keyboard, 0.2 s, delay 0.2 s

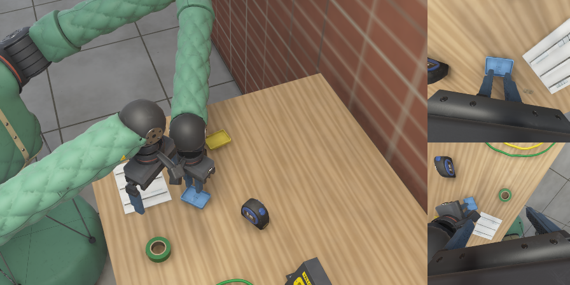R -159 879 618, 0 100 0, -53 0 -85, 110. L -93 1062 752, 0 100 0, -81 0 58, 22. Camera 1126, -3 76 64, 100 4 0

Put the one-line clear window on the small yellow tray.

L> d1 f17 w2 q2
